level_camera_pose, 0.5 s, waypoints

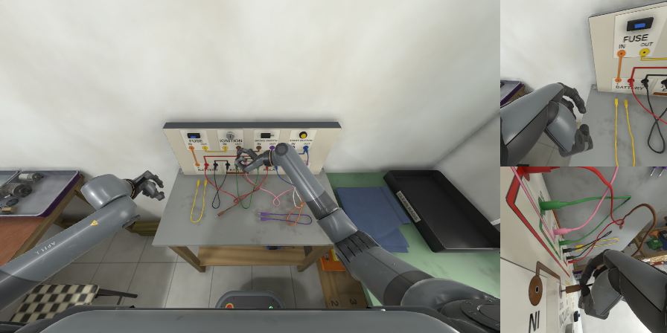R -58 503 513, -80 -14 58, -45 77 -45, 0, tips 15 38 108, 24 53 109, 6 44 66, -13 42 59. L -329 531 343, 36 92 13, 57 -11 -82, 10, tips 17 -28 108, 26 -65 109, 6 -44 75, -13 -40 67. Base. Head 0 49. Camera 699, 0 75 66, 100 0 0
R486626378420486558455577455000t500500500i500500500m500500500r500500500 L418633336536592513557489418010t500500500i500500500m500500500r500500500 B500500500 E500500

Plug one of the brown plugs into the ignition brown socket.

R486626384420486558454577456000t503509495i499491495m500500499r500501498 L418633336536592513557489419010m500500499 E501500
